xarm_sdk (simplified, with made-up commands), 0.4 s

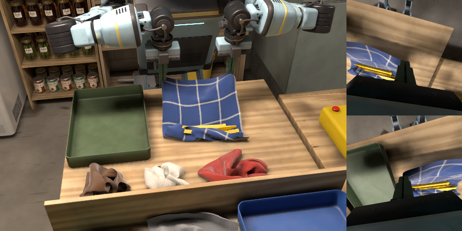R 370 -98 157, -6 -1 -100, 0 100 -1, 2. L 370 141 159, -8 0 -100, 1 100 0, 2. Base. Camera 1441 -201 832, -78 10 -62, 14 99 -1
right.set_servo_cartesian([369.8, -97.8, 156.6, -179.3, -3.7, 179.8])
right.set_gripper_position(13)
left.set_servo_cartesian([369.7, 141.3, 159.1, -179.9, -4.6, 179.7])
left.set_gripper_position(15)
base.move(0.0, 0.0, 0.0)

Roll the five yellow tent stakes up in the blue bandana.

right.set_servo_cartesian([341.8, -97.9, 119.3, -179.3, -7.4, 179.9])
right.set_gripper_position(3)
left.set_servo_cartesian([340.9, 141.3, 122.5, -180.0, -8.3, 179.8])
left.set_gripper_position(7)
base.move(-0.1, 0.0, 0.0)
